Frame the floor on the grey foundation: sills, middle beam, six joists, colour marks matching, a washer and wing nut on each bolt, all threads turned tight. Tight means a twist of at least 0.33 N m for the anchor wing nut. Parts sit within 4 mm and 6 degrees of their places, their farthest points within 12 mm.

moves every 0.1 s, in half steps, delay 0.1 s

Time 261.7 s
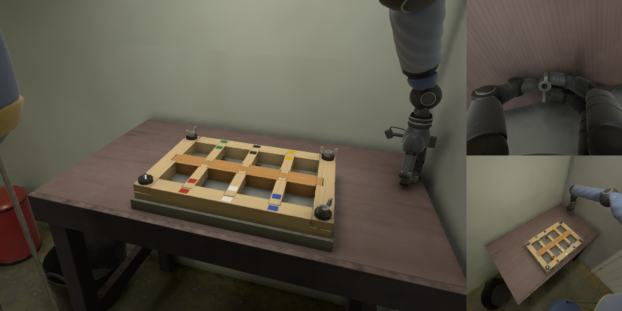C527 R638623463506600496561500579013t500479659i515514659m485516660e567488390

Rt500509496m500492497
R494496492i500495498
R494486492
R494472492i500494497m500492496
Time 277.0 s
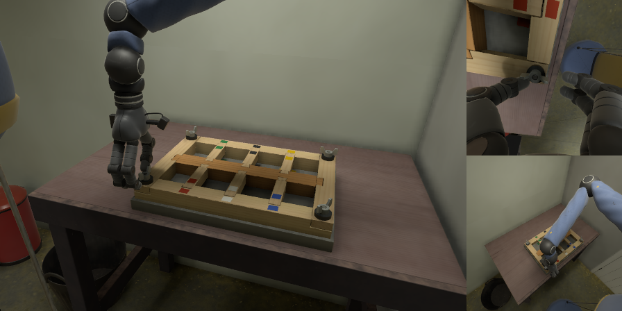C527 R445600420500600500480500402057t500461668i515541670m485541670e542468422

R505498503500536500500t500493501
R508498501500524500500t500492501
Rt500491502
R509498498t500490502
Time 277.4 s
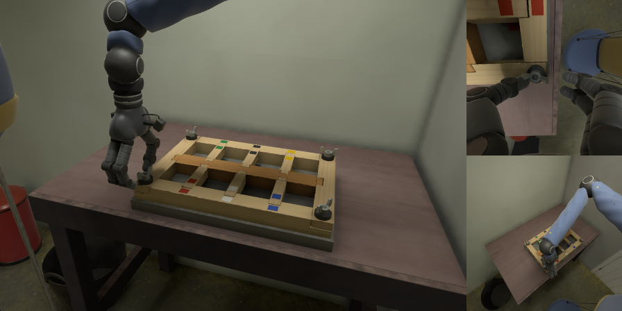C527 R444600421500600500463500407057t500461668i515541670m485541670e543469422

Rt500489502
R509498498502510499500
R510498500502526499500t500489501
R512498498500532500500t500488501
R514498499500524500500
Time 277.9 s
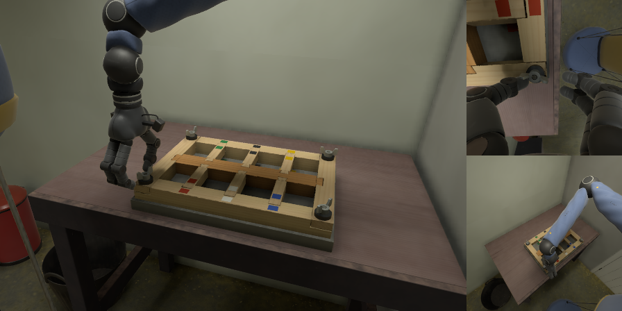C527 R444599421500600501458500409058t500460668i515541670m485541670e543470422

Rt500488501
hold
Rt500487501
R510498497
R501498502t500486501
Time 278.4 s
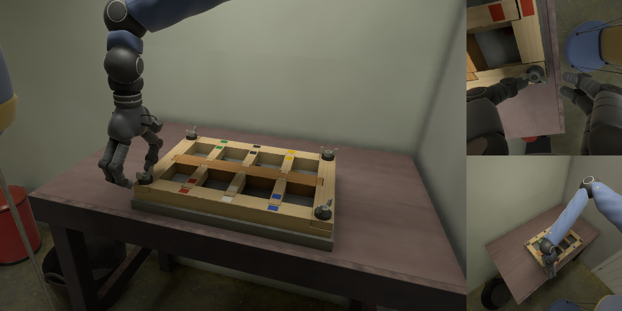C527 R444599421499600500452500413059t500460668i515541670m485541670e543470421

R491498505
R482496507
R474490503t500500501e478492518
R480482501t500508500e484484513
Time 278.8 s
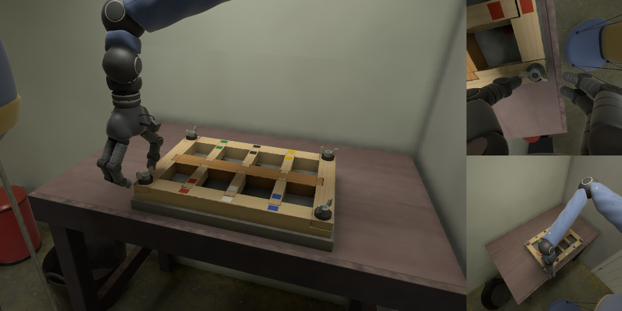C527 R443599422500600500449500414072t500447669i515541670m485541670e541470423

R489470499t500510499e498482501
R497450497t500508499e509472492
R499430498e512454493
R499412498e512438493
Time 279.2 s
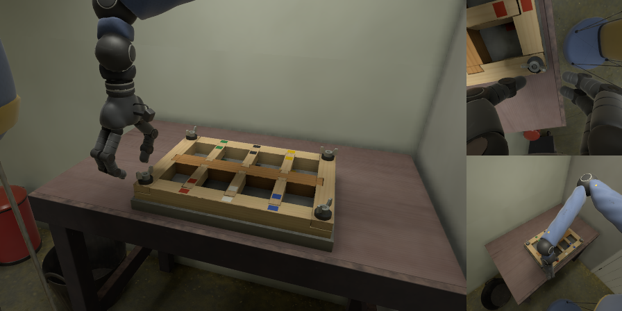C527 R441592422500600501449500414062t500456669i515541670m485541670e539466425

R499406498
R496408498
R496422498499500498500e493406501
R497434500e490406500
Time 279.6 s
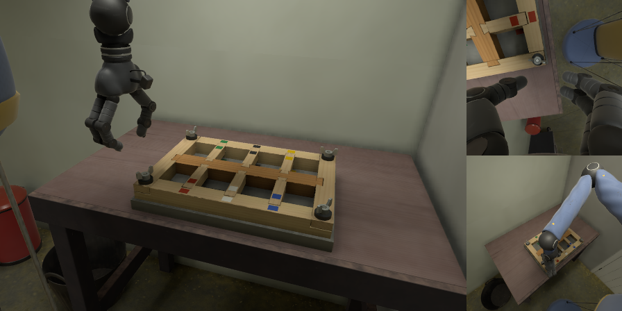C527 R441573422499600501449500414061t500457669i515541670m485541670e541453424

R497448500
R496466498
R499482498
R500492497
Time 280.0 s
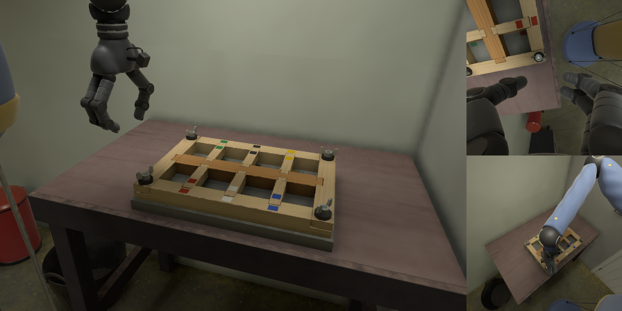C527 R440564422500600501449500414061t500457669i515541670m485541670e539439425

hold
hold
hold
R496498498
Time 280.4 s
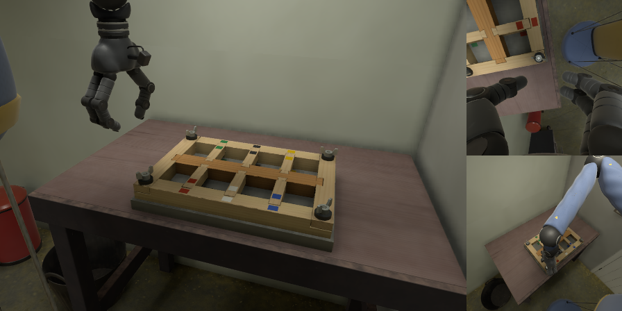C527 R441564422500600500449500414061t500457669i515541670m485541670e539438424

hold
R496498498
hold
hold
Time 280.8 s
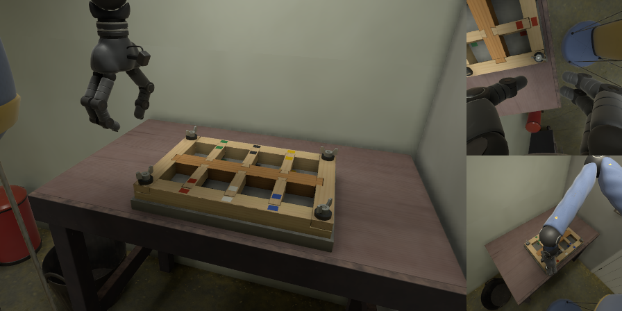C527 R441564422500600500449500414061t500457669i515541670m485541670e539438425

hold
hold
hold
hold
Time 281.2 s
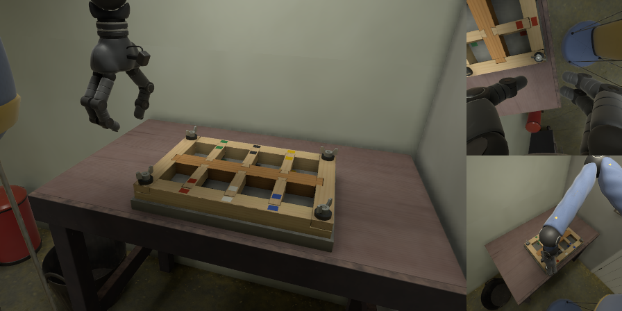C527 R441564422500600500449500414061t500457669i515541670m485541670e539438425

done
